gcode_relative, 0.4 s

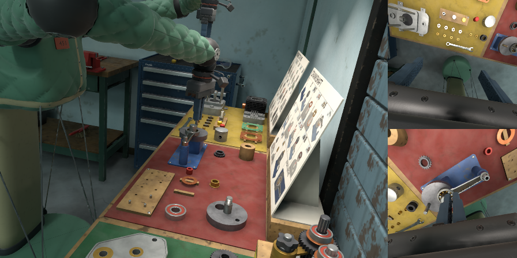R 693 -125 146, -1 0 -100, -32 -95 1, 5. L 635 226 362, 0 0 -100, 0 -100 0, 110. Base. Camera 848 -1135 475, -15 93 -35, 97 20 11

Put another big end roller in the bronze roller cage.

T1 G91 G1 X3.9 Y18.3 Z-5.5 A0.0 B0.0 C0.0 S0.0
